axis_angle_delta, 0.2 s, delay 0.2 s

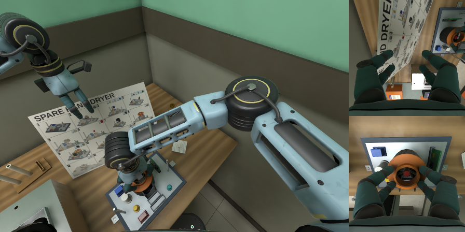R 273 131 931, 0 0 -100, 70 -71 0, 49, tips 19 -34 130, 19 32 131, -19 31 131, -19 -33 131. L 444 318 1119, 0 -1 -100, -72 -69 1, 56, tips 19 38 131, 19 -35 131, -19 -35 131, -19 36 131. Base. Camera 130 3 1455, 63 0 -77, 1 -100 0

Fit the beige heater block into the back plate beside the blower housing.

right position: 1.2 -2.4 3.5; rotation: -0.43 -0.90 0.09 0.1; gripper: 5.9; thumb: -0.1 -0.4 0.0; index: 0.0 0.6 0.0; middle: 0.0 0.6 0.0; ring: 0.0 -0.6 0.0
left position: 0.0 13.4 0.2; rotation: 0.02 0.01 1.00 24.2; gripper: 6.7; thumb: 0.0 0.4 0.0; index: 0.0 -0.7 0.0; middle: 0.0 -0.7 0.0; ring: 0.0 0.5 0.0
base: 0.0 0.0 0.0
